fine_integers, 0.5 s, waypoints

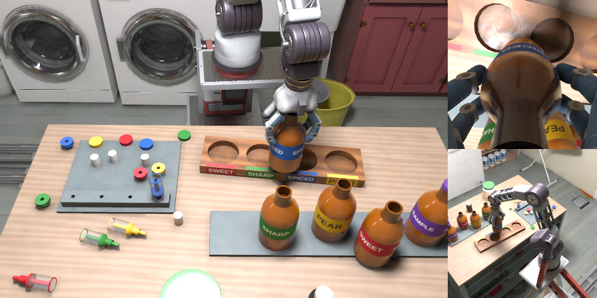R 773 76 162, 1 -1 -100, -6 100 -1, 69, tips 19 -43 147, 18 41 146, -18 41 146, -18 -44 146. Base. Camera 1468 -141 862, -68 6 -73, 8 100 1
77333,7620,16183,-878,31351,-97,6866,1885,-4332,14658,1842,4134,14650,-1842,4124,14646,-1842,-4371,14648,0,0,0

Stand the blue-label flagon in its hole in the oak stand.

74378,11604,16032,-1437,31388,0,5370,1842,-2028,14273,1842,423,13650,-1842,417,13642,-1842,-405,13649,1,17,1
